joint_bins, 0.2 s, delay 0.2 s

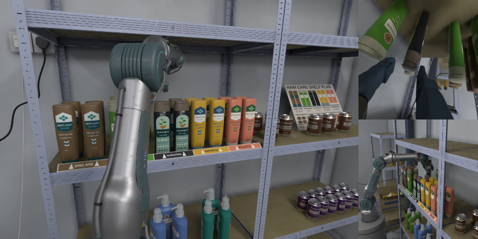R joints 27 16 71 50 86 -83, 608 -81 1243, 43 63 -64, -83 56 0, 53. Torso joints 43. Base. Camera -294 -22 1333, 93 -28 -22, -29 -96 1

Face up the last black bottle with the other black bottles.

123 130 127 121 123 131 149 128 128 128 128
